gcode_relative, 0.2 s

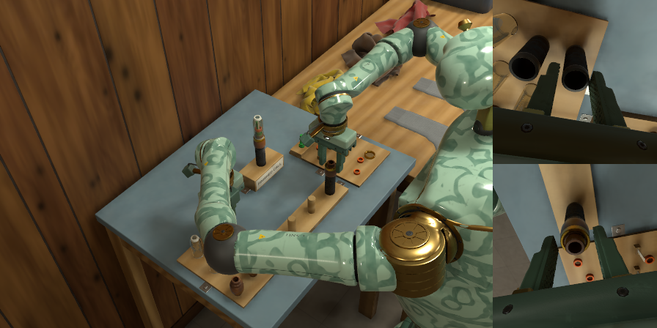R 419 -89 112, 0 0 -100, 100 0 0, 40. L 549 182 70, -1 0 -100, -2 -100 0, 34. Base. Camera -116 784 1097, 50 -52 -69, -77 -63 -8

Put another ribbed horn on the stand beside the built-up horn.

T2 G91 G1 X0.4 Y-0.3 Z-11.5
